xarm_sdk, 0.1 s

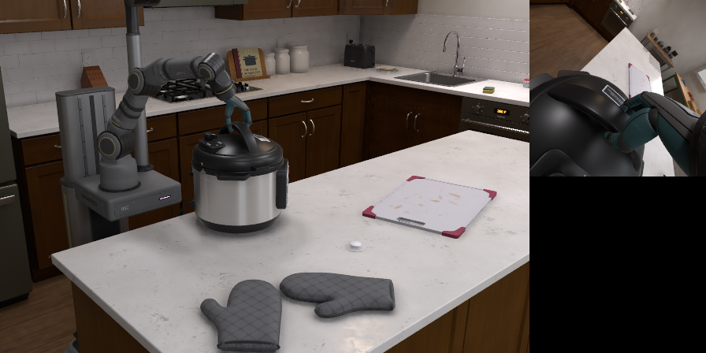R 490 196 305, -4 -12 -99, 23 97 -13, 23, tips 13 23 103, 18 60 105, 4 57 104. Base. Camera 1876 -872 753, -72 61 -33, 65 76 0
arm.set_servo_cartesian([490.0, 196.4, 304.7, -172.5, -0.5, 166.7])
arm.set_gripper_position(238)
arm.move_thumb(13.0, 22.8, 103.4)
arm.move_index(18.2, 59.5, 104.8)
arm.move_middle(3.6, 56.5, 104.4)
base.move(0.0, 0.0, 0.0)

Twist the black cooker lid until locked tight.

arm.set_servo_cartesian([489.0, 196.2, 305.0, -173.0, -0.5, 166.7])
arm.set_gripper_position(83)
arm.move_thumb(15.8, 40.4, 97.8)
arm.move_index(17.6, 44.6, 100.8)
arm.move_middle(3.7, 54.7, 103.9)
